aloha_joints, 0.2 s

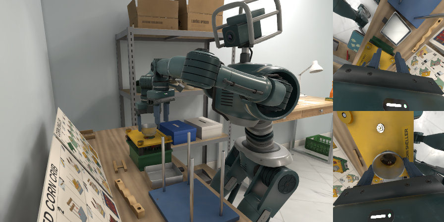R joints 108 32 -108 106 -77 78 145, 432 -106 163, 0 0 -100, -97 -26 0, 78. L joints 107 22 -92 105 -74 90 -151, 390 30 233, 0 0 -100, 81 59 0, 38. Torso joints 374. Base. Camera 508 849 455, -16 -96 -22, -99 17 -2
[1.873, 0.380, -1.611, 1.829, -1.284, 1.566, -2.636, 0.35, 1.891, 0.555, -1.890, 1.841, -1.343, 1.360, 2.528, 0.71, 0.374, 0.000, 0.000, 0.000]

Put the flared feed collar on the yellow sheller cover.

[1.874, 0.380, -1.611, 1.829, -1.284, 1.566, -2.636, 0.35, 1.880, 0.552, -1.896, 1.838, -1.354, 1.350, 2.528, 0.62, 0.374, 0.000, 0.000, 0.000]
